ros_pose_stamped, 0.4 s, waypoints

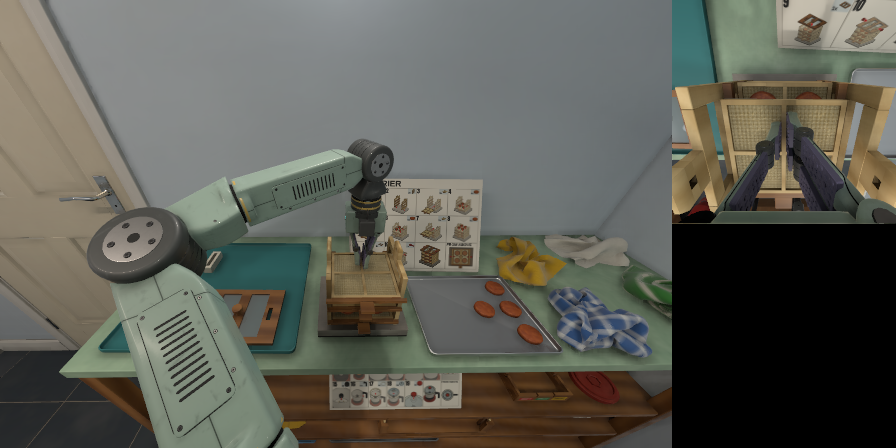R 664 -74 163, 0 0 -100, -1 -100 0, 5. Base. Camera 245 -2 540, 84 -2 -55, -2 -100 0
pose: {position: {x: 0.6640, y: -0.0736, z: 0.1633}, orientation: {x: 1.000, y: -0.006, z: -0.002, w: 0.000}}
gripper: {position: 0.0051}
base: {forward: 0.0000, left: 0.0000, turn_left: 0.000}

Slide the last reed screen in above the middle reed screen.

pose: {position: {x: 0.6812, y: -0.0740, z: 0.1623}, orientation: {x: 1.000, y: -0.006, z: 0.001, w: 0.000}}
gripper: {position: 0.0000}
base: {forward: -0.0002, left: -0.0002, turn_left: 0.000}
